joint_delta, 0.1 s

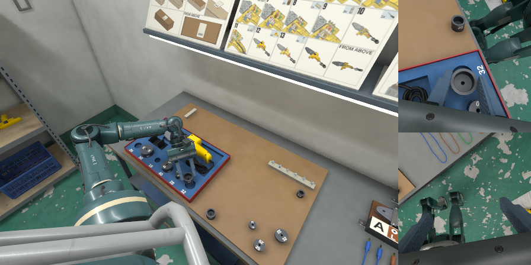R joints -16 135 41 95 -44 100 -148, 382 -292 1159, 0 0 -100, 0 -100 0, 110. L joints 81 99 -92 105 -48 83 -99, 295 387 877, -9 -68 -73, -99 14 0, 41. Torso joints 307. Base. Camera 152 -43 1561, 30 64 -71, 89 -46 -4

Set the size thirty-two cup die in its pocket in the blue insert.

L498499499500498498500489 B500500500
